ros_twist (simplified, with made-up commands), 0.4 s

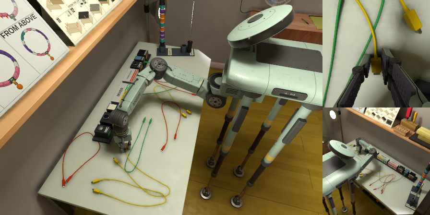R 634 370 19, 0 0 -100, 89 46 0, 21. Base. Camera 262 877 984, 21 -64 -73, -95 -31 -1

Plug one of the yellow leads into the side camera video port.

twist: {linear: {x: 0.000, y: 0.000, z: -0.001}, angular: {x: 0.00, y: -0.01, z: 0.00}}
gripper: {position: 0.000}
cmd_vel: {linear: {x: 0.000, y: 0.000}, angular: {z: 0.000}}
